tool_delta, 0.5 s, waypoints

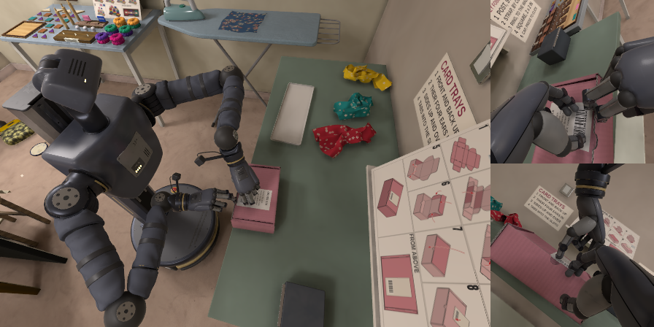R -105 746 341, 73 69 2, 69 -73 3, 34, tips 15 25 124, 23 68 125, 5 80 126, -10 40 66, -21 39 60. L -41 717 353, 10 99 3, -39 1 92, 35, tips 15 -21 124, 23 -71 125, 6 -72 125, -10 -40 66, -21 -39 60. Base. Camera 1605, -5 83 56, 100 6 0

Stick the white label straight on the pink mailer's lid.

R496485522509500501485t501500501i500500501m500465490r500500500l500500500 L505504505498501499501t500500500i502499501m500500500r500500500l500500500 B500500500
